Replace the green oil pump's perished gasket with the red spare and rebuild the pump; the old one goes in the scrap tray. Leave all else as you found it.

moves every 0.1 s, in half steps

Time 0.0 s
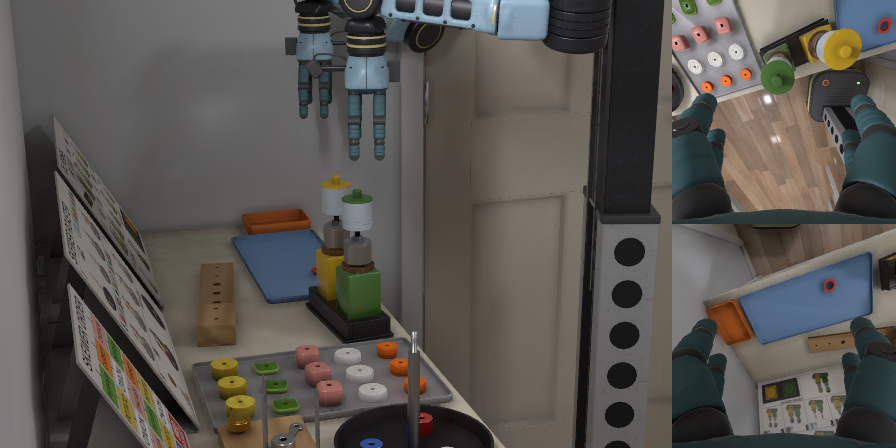C518 R490603759500600500495500400112t519434631i519566631m481566631r481434631e540573811 L511599665500600500505500600112t519566631i519434631m481434631r481566631e585550645

R503498503 L503498503
L503498506
L501498514504502501500
L496498534513502504500
L491498557524504506500
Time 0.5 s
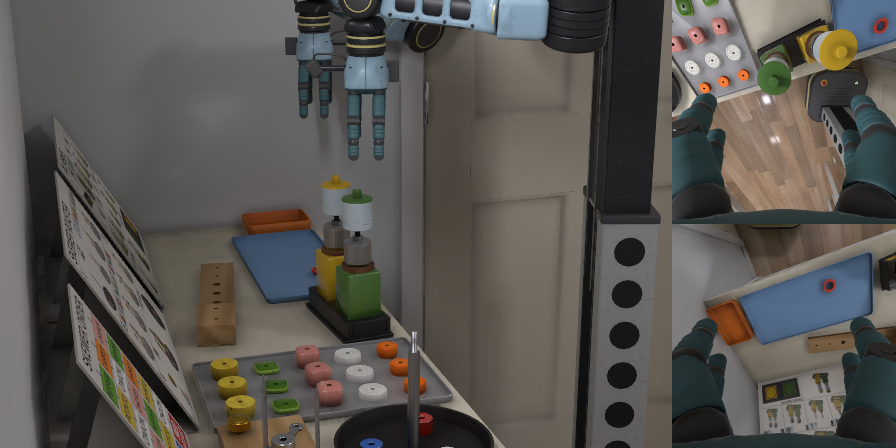C518 R490603759500600500495500400112t519434631i519566631m481566631r481434631e540573811 L511599667500600502505498600112t519566631i519434631m481434631r481566631e584549645

L486496585536504509500
L484490614548504509500
L481478641560502509500e483496501
L482462663574500509500e480494501
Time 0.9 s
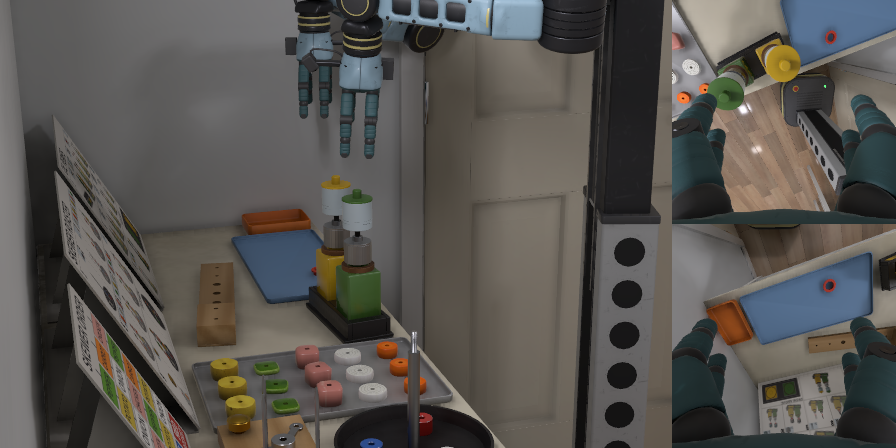C518 R490603759500600500495500400112t519434631i519566631m481566631r481434631e540573811 L508598679496598519507481598112t519566631i519434631m481434631r481566631e583549645

L483442680584496507500e477492501
L485420690593488502500e477492501
L486396692602480496500e480494501
L481372682610470487500e479494502
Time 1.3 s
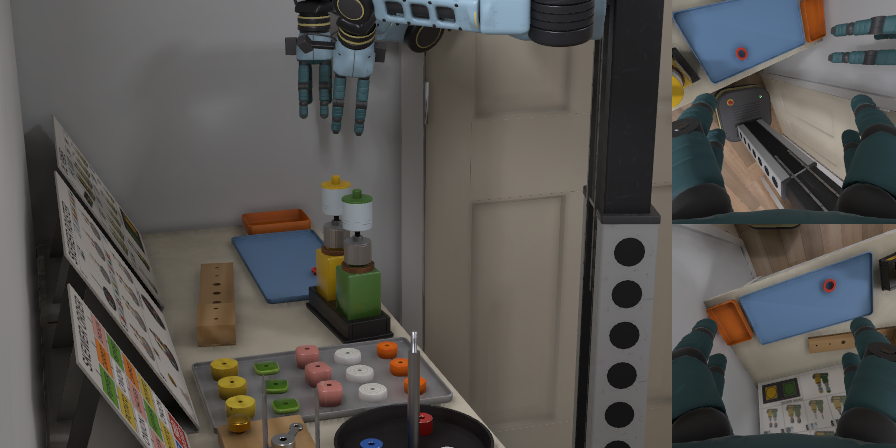C518 R490603759500600500495500400112t519434631i519566631m481566631r481434631e540573811 L504588711492578562505438578112t519566631i519434631m481434631r481566631e579547645

L472354662615458476500e479492502
L457342635616446463500e479490502
L439346599613434449500e483486501
L417362560608424434500e483482501
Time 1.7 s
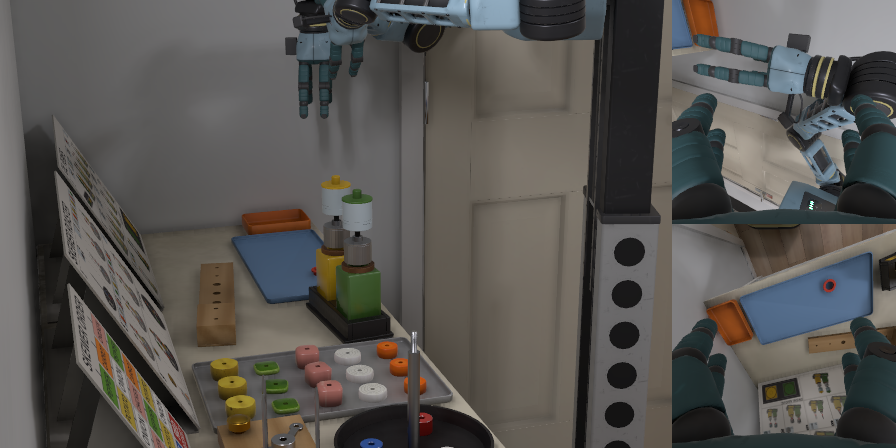C518 R490603759500600500495500400112t519434631i519566631m481566631r481434631e540573811 L499564734480533592480406529112t519566631i519434631m481434631r481566631e576545645

L397392519602414420500e486480501
L383434482591406405500e490480499
L379482451582400391500e490480499
L390532428570398380500
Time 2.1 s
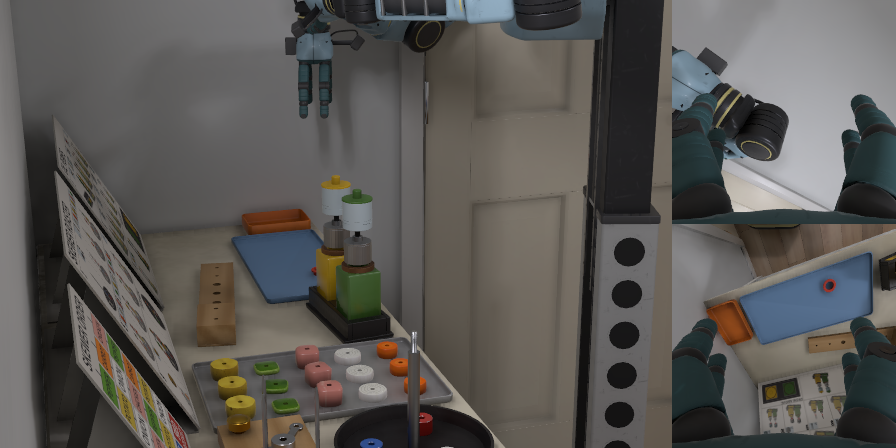C518 R490603759500600500495500400112t519434631i519566631m481566631r481434631e540573811 L481550735445503584442426465112t519566631i519434631m481434631r481566631e574542645

L415580415559400369500
L452608420549408362500
L486602438538420368500e483486501
Re497496497 L517570467527434383500e473482505
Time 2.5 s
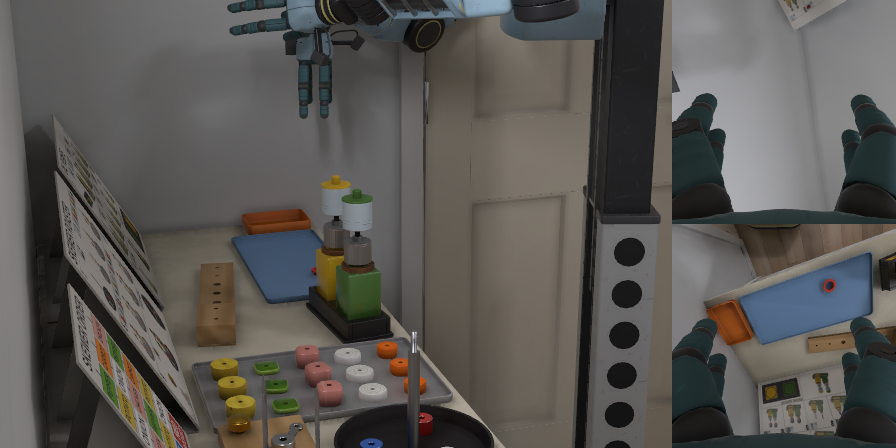C518 R490603759500600500495500400112t519434631i519566631m481566631r481434631e540573811 L469560723421524556439480423112t519566631i519434631m481434631r481566631e573539645

L536528490516448400500e463478507
R503500503e497498500 L554498506508460412500e461472510
Re499498499 L571484511501468419500e459466511
L585476511493474425500e464460513
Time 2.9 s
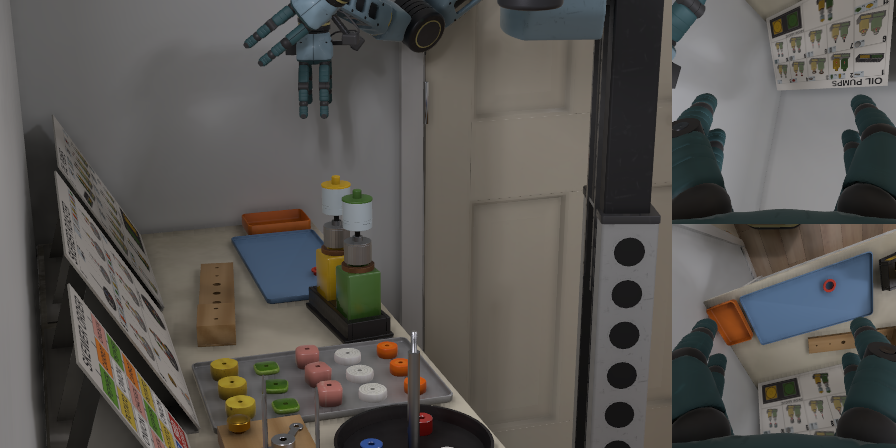C518 R490603759500600500495500400112t519434631i519566631m481566631r481434631e540573811 L475567720432562538466519408112t519566631i519434631m481434631r481566631e568535646

L598472506486480430500e468456514
L606470500482484434500e474450514
L611468492478486439500e478454512
L611464486472488444500e482454511
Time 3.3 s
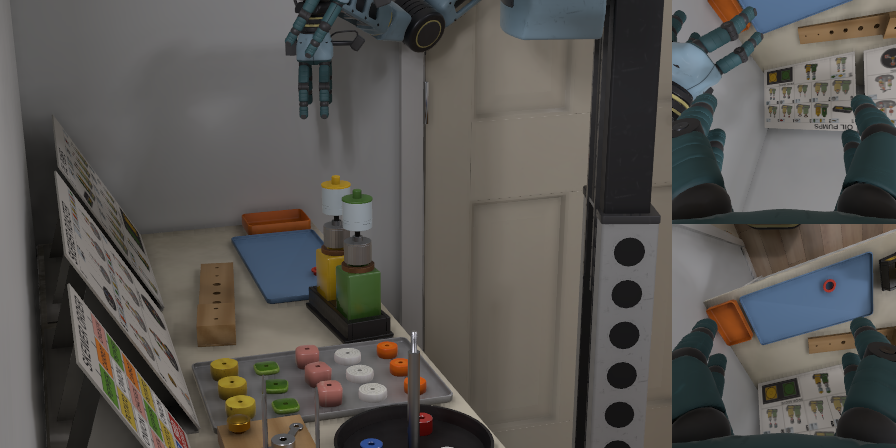C518 R490603759500600500495500400112t519434631i519566631m481566631r481434631e540573811 L491563720454585527483522404112t519566631i519434631m481434631r481566631e564529647

L607462479471490449500e486450512
L601462476470492456500e490454510
L592464474473494461500e496456510
L582466473475496468500e499462510
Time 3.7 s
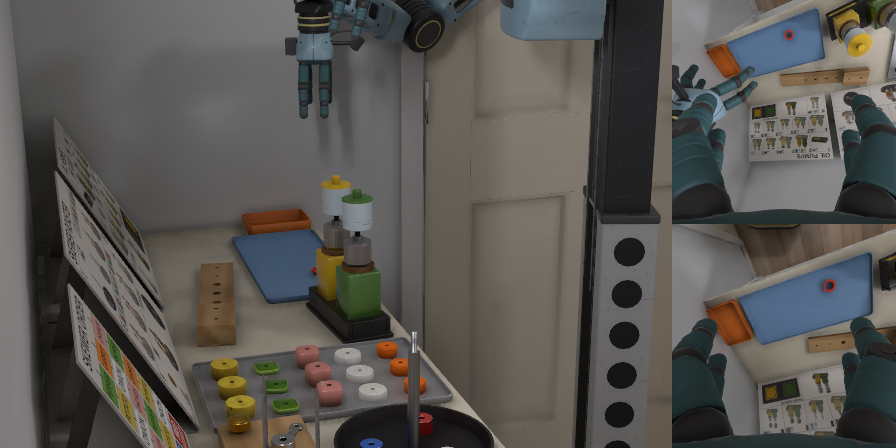C518 R490603759500600500495500400112t519434631i519566631m481566631r481434631e540573811 L507558716475596513492511401112t519566631i519434631m481434631r481566631e563522649

L570470475476496473500e499468507
L556474481482496478500e499474507
L541480486485498484500
L527486492491498489500
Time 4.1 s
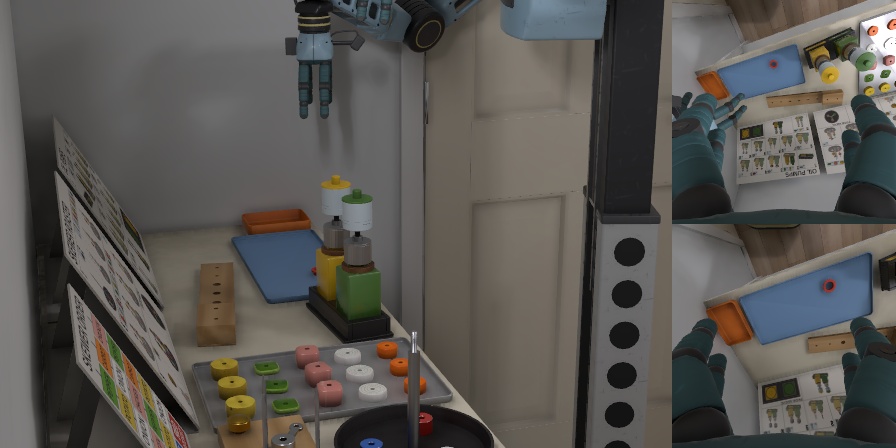C518 R490603759500600500495500400112t519434631i519566631m481566631r481434631e540573811 L516554712487599503495502400112t519566631i519434631m481434631r481566631e564518649

hold
hold
L504498501499500499500
hold
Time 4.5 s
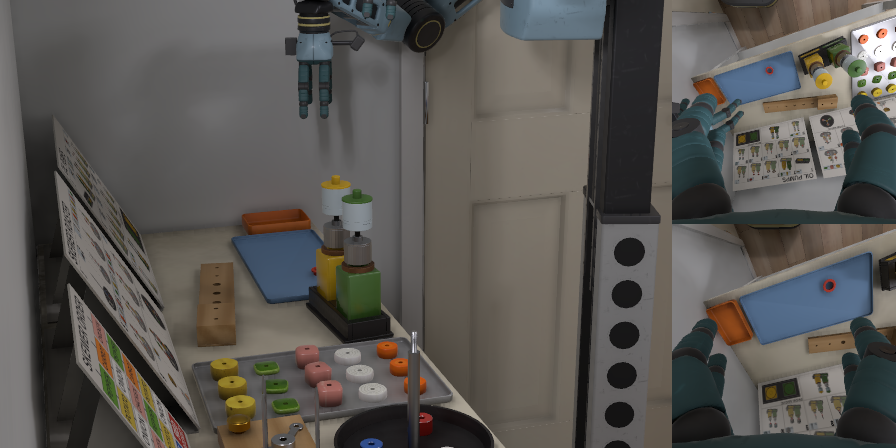C518 R490603759500600500495500400112t519434631i519566631m481566631r481434631e540573811 L518553712489599501495500400112t519566631i519434631m481434631r481566631e564517649

hold
hold
hold
L506498505
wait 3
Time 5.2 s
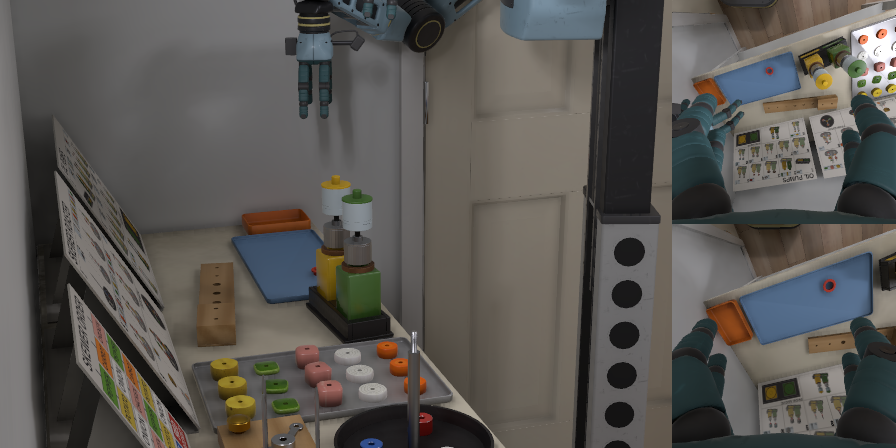C518 R490603759500600500495500400112t519434631i519566631m481566631r481434631e540573811 L518553712490599501495500400112t519566631i519434631m481434631r481566631e564517650

hold
hold
Le492512500
Le486524501
Le480534501
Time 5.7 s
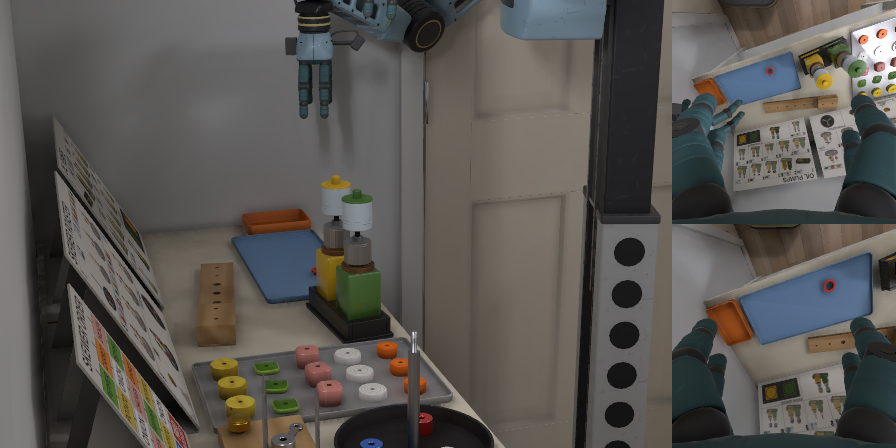C518 R490603759500600500495500400112t519434631i519566631m481566631r481434631e540573811 L518553712490599501495500400112t519566631i519434631m481434631r481566631e563518650

Le479536502
L503498503e477538504
Le477540504
Le475542507
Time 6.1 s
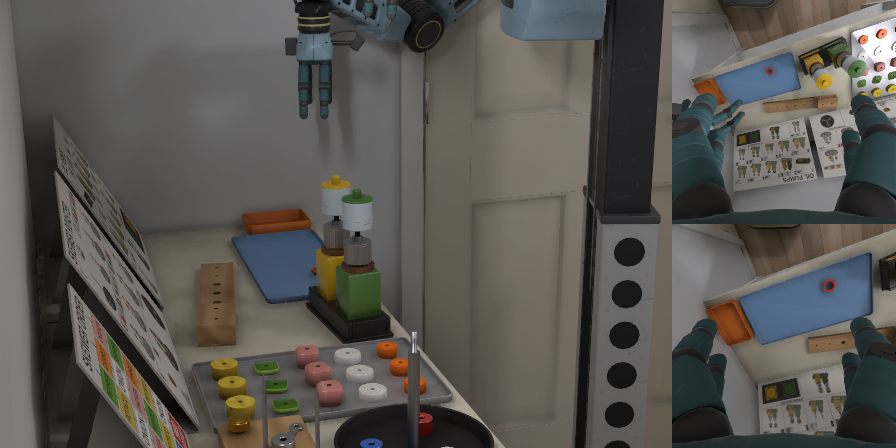C518 R490603759500600500495500400112t519434631i519566631m481566631r481434631e540573811 L518553712490599501495500400112t519566631i519434631m481434631r481566631e560524650

Rt500503500i500497500m500497500r500503500 L503500503t500497500i500504500m500504500r500496500e475546507
Rt500512500i500488500m500488500r500512500 L505512507t500488500i500512500m500512500r500488500e482538505
Rt500512500 L506528511t500488500i500512500m500512500r500488500e490532502
Rt500511500i500489500m500489500r500511500 L506552520t500489500i500511500m500511500r500489500
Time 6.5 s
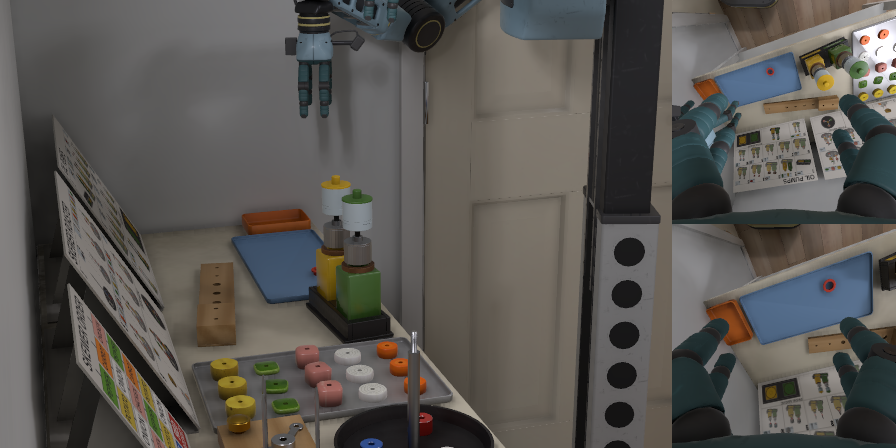C518 R490603759500600500495500400093t519446631i519555632m481555632r481445632e540573811 L518555713490599501495500400093t519554631i519445631m481445631r481555631e557530651

Rt500511499i500490499m500490499r500510499 L508572527t500489500i500511500m500511500r500489500
Rt500511500i500489500m500489500r500511500 L510596536t500489500i500511500m500511500r500489500
Rt500511500i500489500m500489500r500511500 L511616541t500499500i500503500m500503500r500498500
Rt500505500i500488500m500488500r500512500 L513632548t500489499i500518499m500518499r500482499
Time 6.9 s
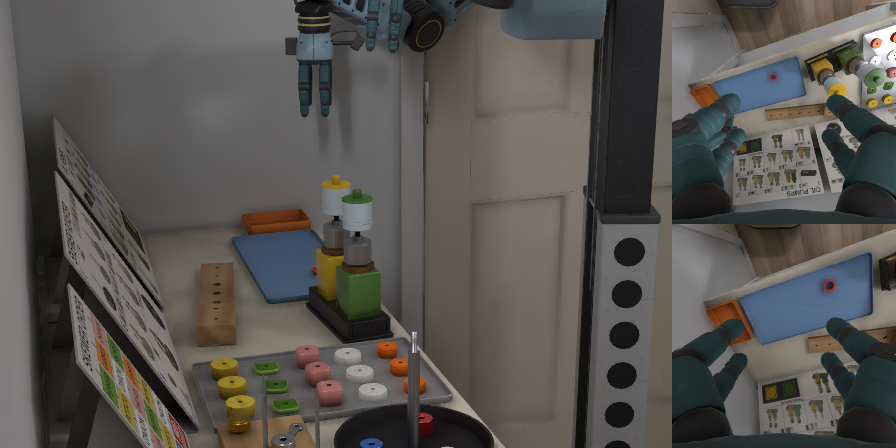C518 R490603759500600500495500400068t519459631i519543631m481543631r481457631e540573811 L519570718490599500496500400075t519545631i519454631m481454631r481546632e556534651

Rt500505500i500496500m500496500r500504500 L515640549t500497500i500504500m500504500r500496500
Rt500504500i500496500m500496500r500504500 L513642550t500499500i500501500m500501500r500499500
Rt500506499i500492499m500492499r500508499 L516644550t500502500i500496500m500496500r500503500
Rt500502500i500498500m500498500r500502500 L513640553
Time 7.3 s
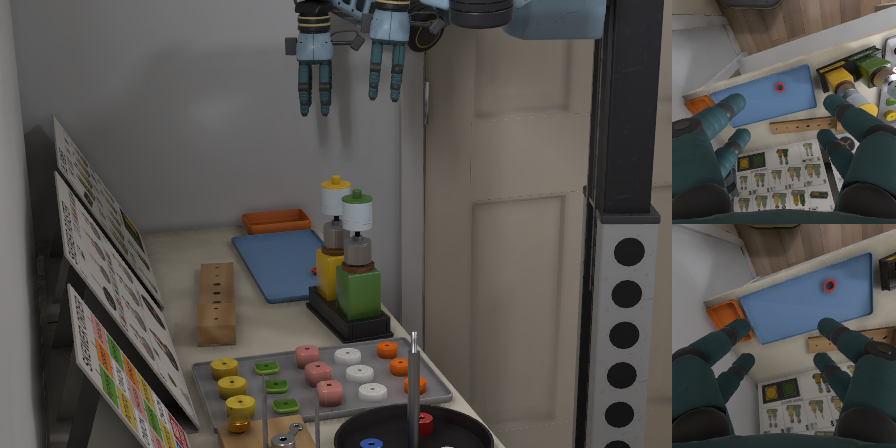C518 R490603759500600500495500400054t519465631i519535631m481535631r481465631e540573811 L520592725490600500496500400067t519542631i519459631m481459631r481541632e552542653

R503498503i500499500m500499500r500501500 L513634556
R504488504500506500500 L511614562500500511500
R505474507500514500500e484484515 L508590565501500525500
R505454510499530501500e466466534 L507564566503500541500
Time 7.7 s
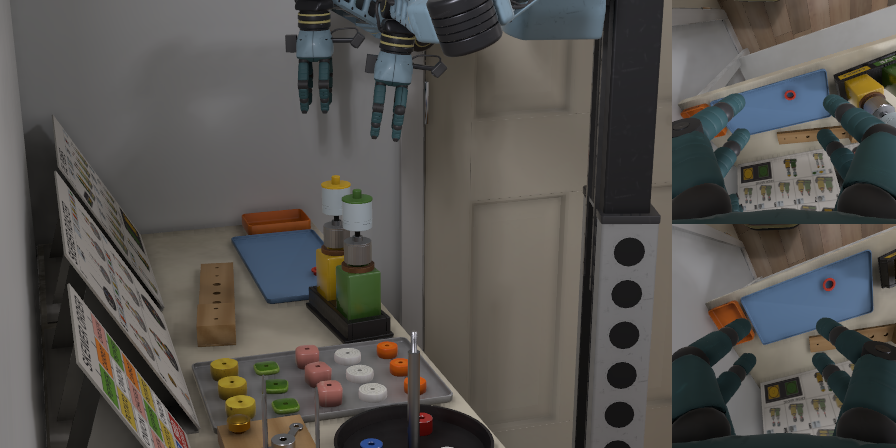C518 R490601759500600500492500400055t519464631i519536631m481536631r481464631e540573812 L521610734484599500496499400067t519542631i519458631m481458631r481541632e547552659

R506434514499546501500e454446550 L505542565505502554500
R508416518499566499500e448428556 L505526565504502561500
R509402522499584499500e448414556 L502518565505502565500
R503500506499500499500 L500492494499500486500
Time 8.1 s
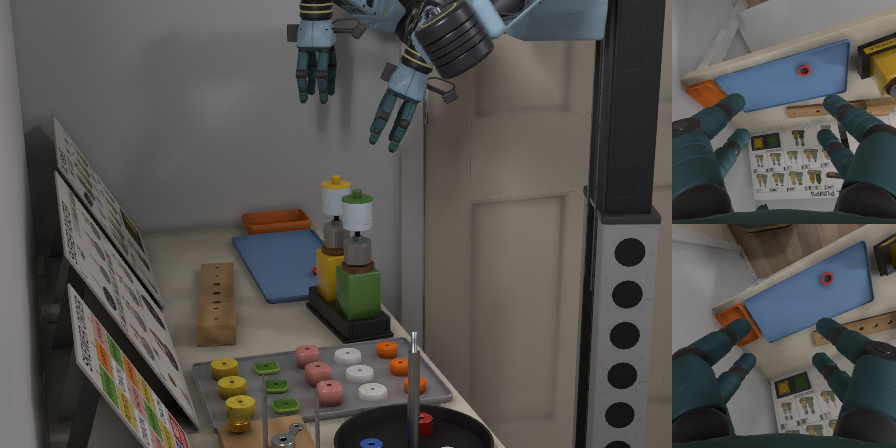C518 R490597760500600500483500401055t519464631i519536631m481536631r481464631e536570815 L520615743456590501495499400067t519542631i519458631m481458631r481541632e544560666

hold
L500482462499498460500
hold
hold
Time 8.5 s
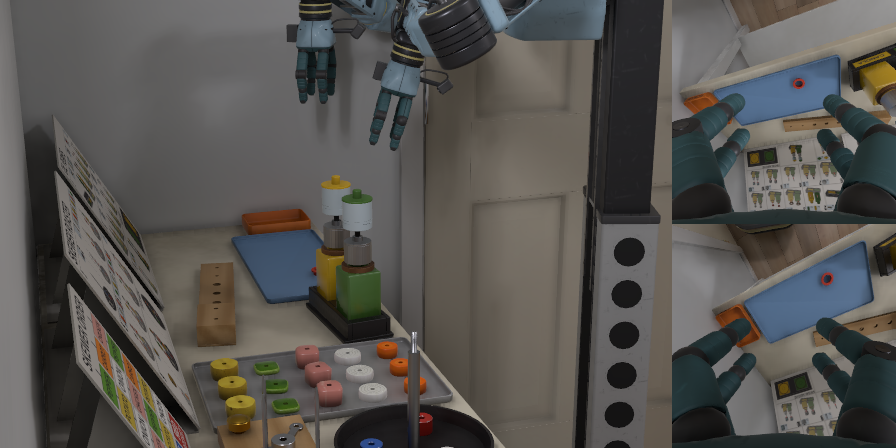C518 R491597759500600500483500402055t519464631i519536631m481536631r481464631e536570815 L521613738472596500495499400067t519542631i519458631m481458631r481541632e545557663

B500502502
B501509508
B501519518
B502530528
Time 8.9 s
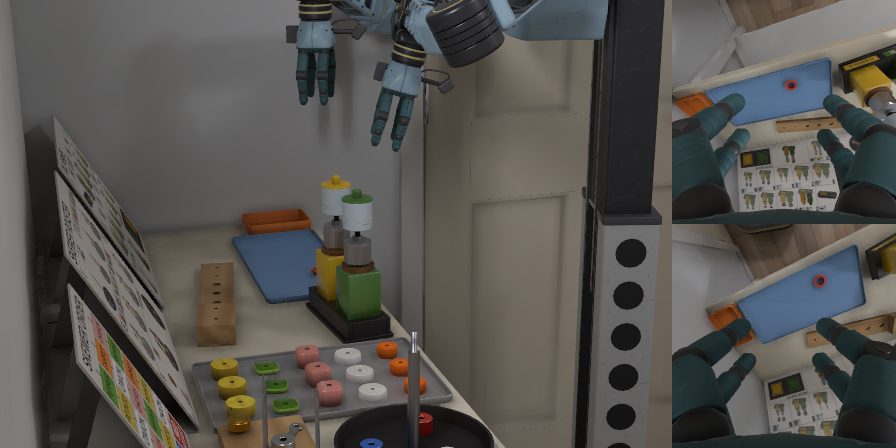C518 R490597753500600499486499401055t519464631i519536631m481536631r481464631e535570810 L521613732473596499499498400067t519542631i519458631m481458631r481541632e547557658

B502540537
B503549544
B503554550
B502558553
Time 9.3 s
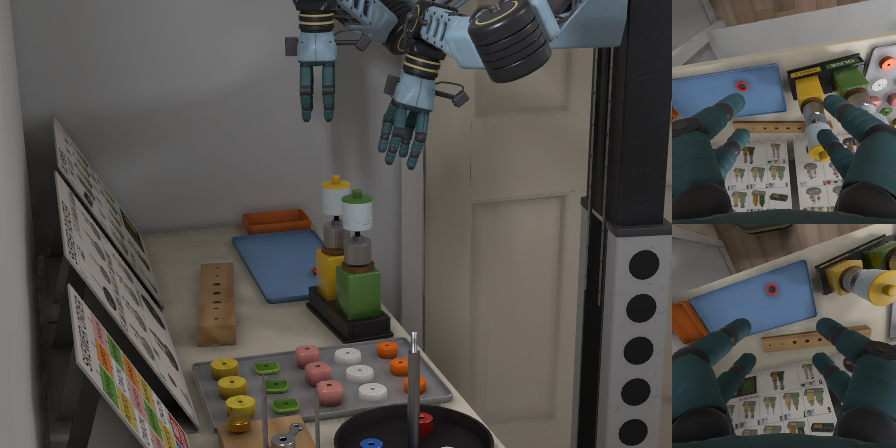C518 R492597715500600500499500400055t519464631i519536631m481536631r481464631e529570782 L525613699473596496512499401067t519542631i519458631m481458631r481541632e560557632

B502559555
B502558554
B502555551
B502550546
